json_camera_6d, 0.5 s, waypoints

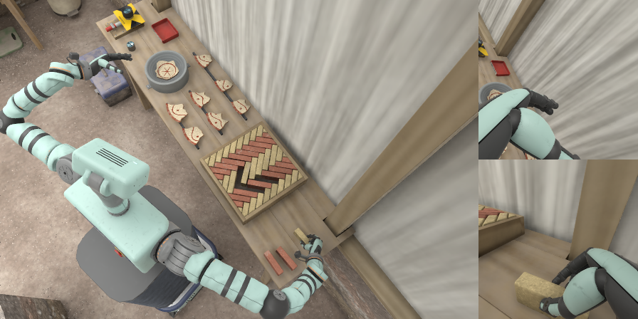R 269 323 1492, -39 -12 91, 77 -58 25, 12, tips 12 22 105, 12 56 106, 6 36 62. L -391 -326 1257, 99 14 5, -6 70 -72, 81, tips 13 10 103, 18 -89 104, 3 -89 105. Base. Camera 2343, 0 -40 -92
{"right": {"position": [0.269, 0.323, 1.492], "rotation": [-0.502, -0.803, -0.321, 0.771, -0.584, 0.254], "gripper": 0.012, "thumb": [0.012, 0.022, 0.105], "index": [0.012, 0.056, 0.106], "middle": [0.006, 0.036, 0.062]}, "left": {"position": [-0.391, -0.326, 1.257], "rotation": [0.131, -0.705, -0.696, -0.060, 0.696, -0.716], "gripper": 0.081, "thumb": [0.013, 0.010, 0.103], "index": [0.018, -0.089, 0.104], "middle": [0.003, -0.089, 0.105]}, "base": [0.000, 0.000, 0.000]}

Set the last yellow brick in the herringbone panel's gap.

{"right": {"position": [0.269, 0.323, 1.490], "rotation": [-0.502, -0.803, -0.321, 0.771, -0.584, 0.254], "gripper": 0.000, "thumb": [0.014, 0.030, 0.102], "index": [0.014, 0.047, 0.103], "middle": [0.006, 0.036, 0.057]}, "left": {"position": [-0.391, -0.326, 1.257], "rotation": [0.131, -0.705, -0.697, -0.060, 0.696, -0.716], "gripper": 0.081, "thumb": [0.013, 0.010, 0.103], "index": [0.018, -0.089, 0.104], "middle": [0.003, -0.089, 0.105]}, "base": [0.000, 0.000, 0.000]}
